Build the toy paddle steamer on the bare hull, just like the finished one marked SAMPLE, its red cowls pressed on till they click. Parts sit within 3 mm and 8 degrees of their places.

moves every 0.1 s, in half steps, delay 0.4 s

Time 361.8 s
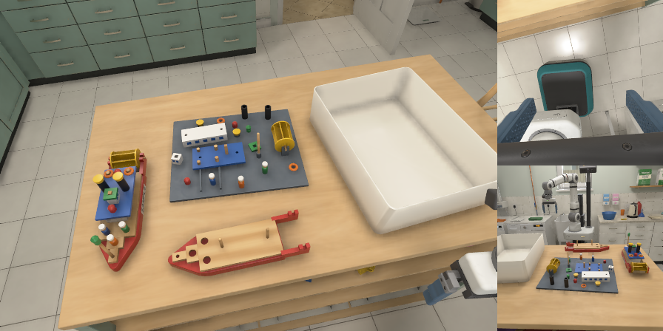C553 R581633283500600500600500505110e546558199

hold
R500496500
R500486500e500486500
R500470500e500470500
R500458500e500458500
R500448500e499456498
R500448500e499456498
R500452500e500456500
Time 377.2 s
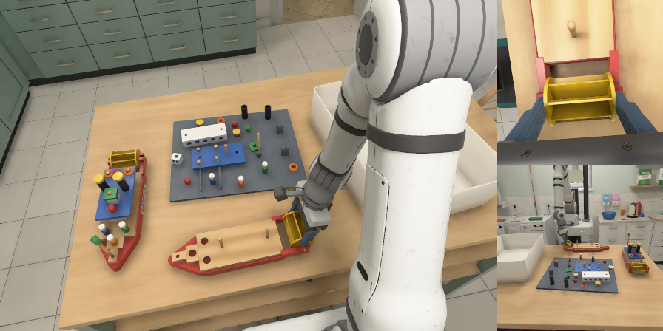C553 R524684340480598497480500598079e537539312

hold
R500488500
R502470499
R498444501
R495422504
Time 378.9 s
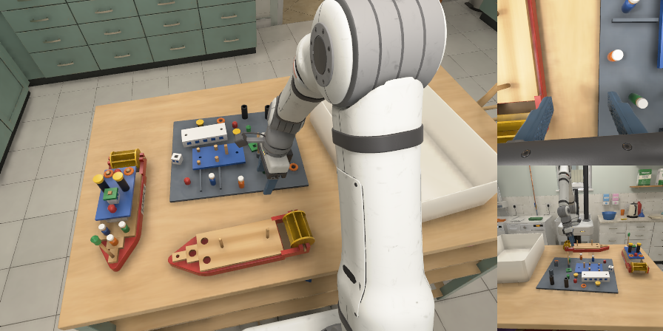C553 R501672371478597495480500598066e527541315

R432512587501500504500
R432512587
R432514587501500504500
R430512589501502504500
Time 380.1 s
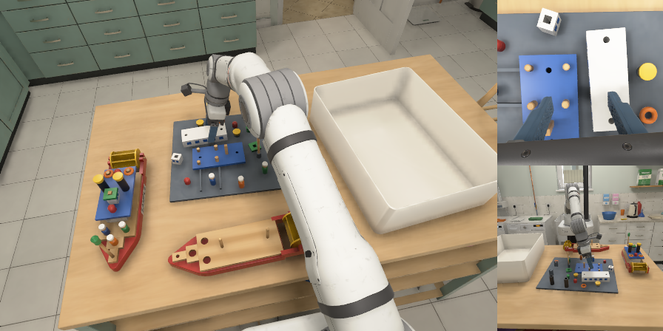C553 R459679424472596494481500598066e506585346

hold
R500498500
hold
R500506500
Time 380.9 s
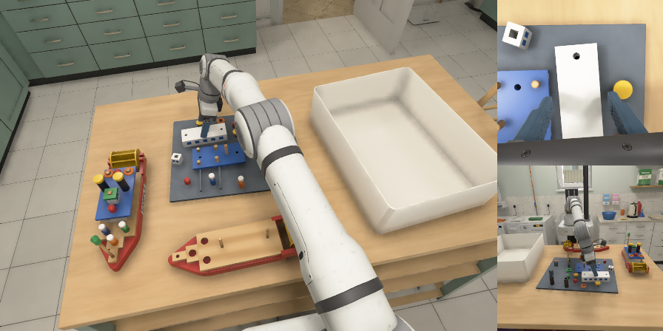C553 R454683432470595495481500598066e503604351

R502522499
R500512500
hold
hold
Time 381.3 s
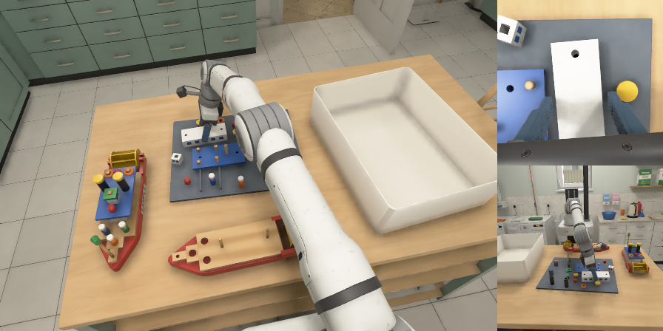C553 R454688432470595495481500598066e503607352

hold
R500500500500502500476
hold
R502498499500500500500
R502498499
hold
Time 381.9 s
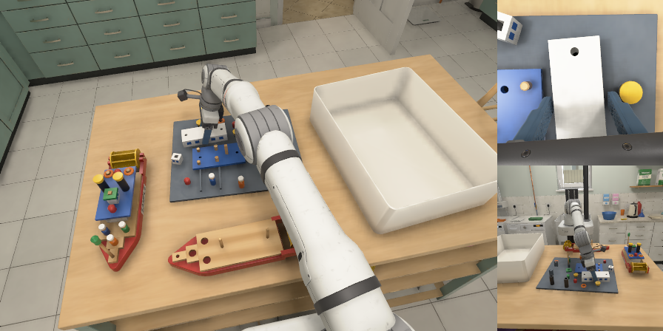C553 R454692432470595495481500598066e503609352

hold
R500490500
R500474497
R504450489
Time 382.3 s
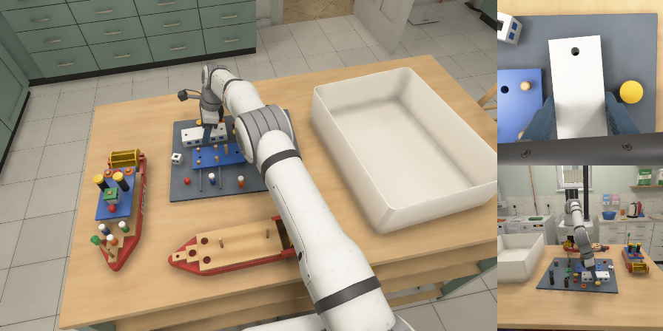C553 R454692432470595495481500598056e503609352

R509430477
R517424455
R527434429
R533452408
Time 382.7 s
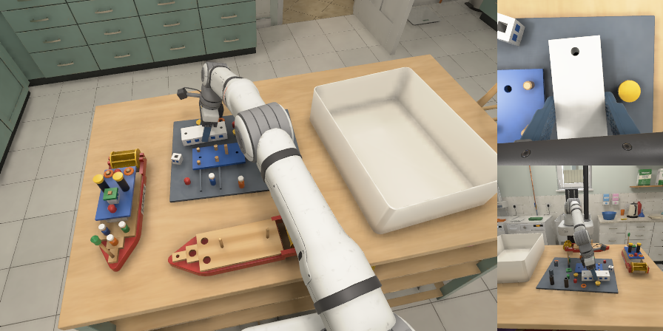C553 R454689432470595495481500598055e503607352

R537472397
R538484396499498498500
R538490396
R538490396
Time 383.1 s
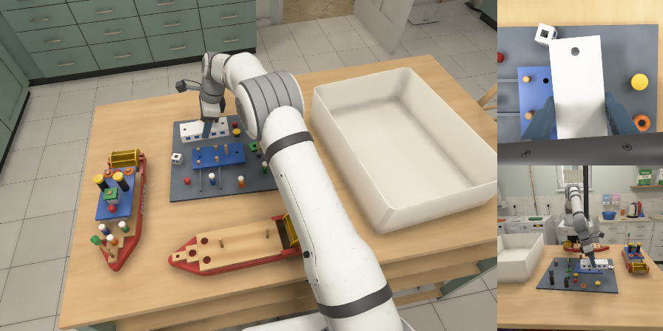C553 R457676423470595495482499598055e505585346

R540492394
R540492394
R538492396
R538492396
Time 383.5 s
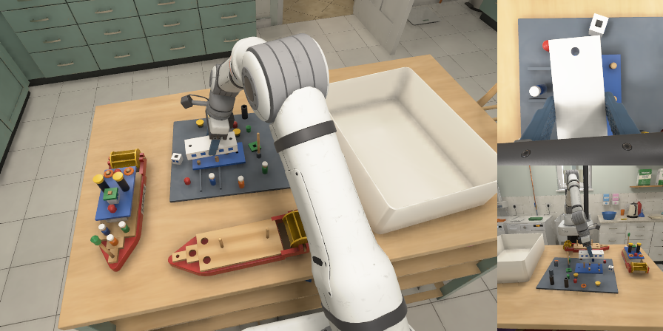C553 R465672400470595495481499598055e509564334

R538492396
R538492396
R538490396
R538490396499498498500
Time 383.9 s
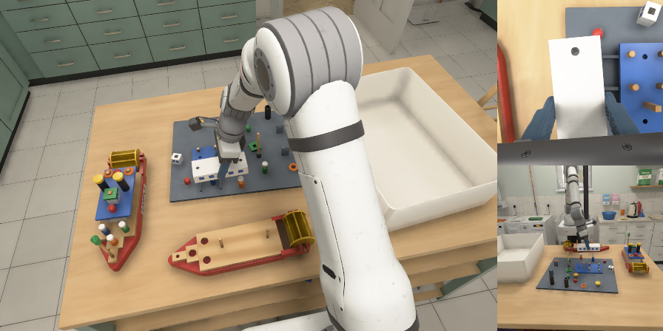C553 R473671378470595495481499598055e513550322

R538492396
R537492400
R535492407
R525500427
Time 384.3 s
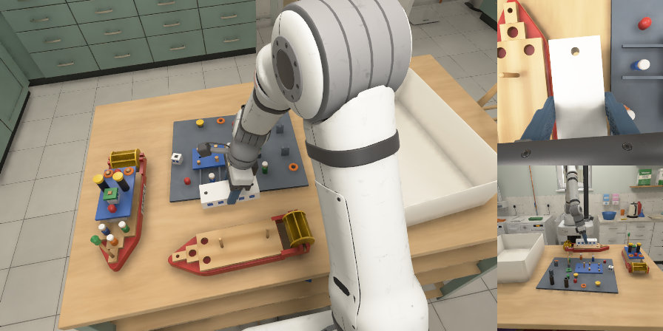C553 R481670357471595495481499598055e518540310

R516516456
R506522482
hold
hold
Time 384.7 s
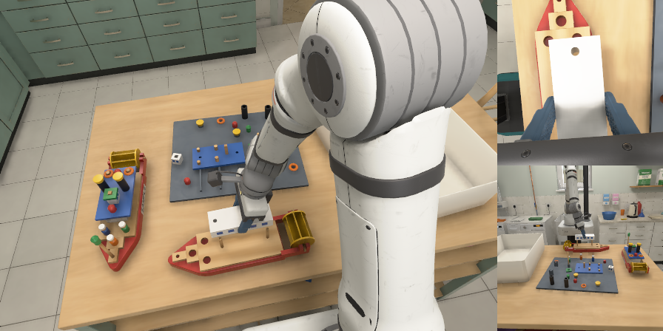C553 R488668337471596495480499598055e522533298

hold
hold
hold
R500502500
